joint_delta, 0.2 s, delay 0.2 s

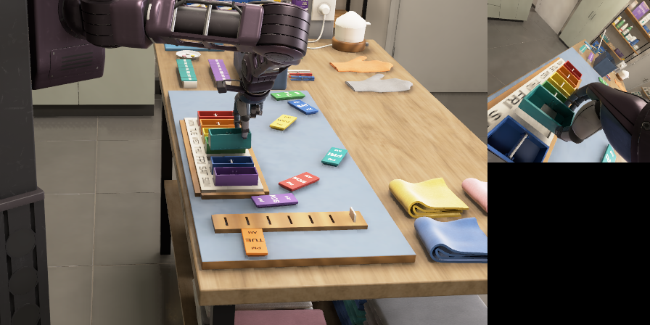R joints 97 58 -127 119 71 -25 9, 421 -141 108, 0 -1 -100, 52 85 -1, 35, tips 13 16 104, 20 64 105, 5 63 105, -9 35 48, -18 35 43. Torso joints 742. Base. Camera -692 -1379 773, 61 68 -41, 76 -65 5

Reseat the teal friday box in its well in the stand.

R501426553414728371225485t501514497i499493499m500492498r500500500l500500500 B500500500
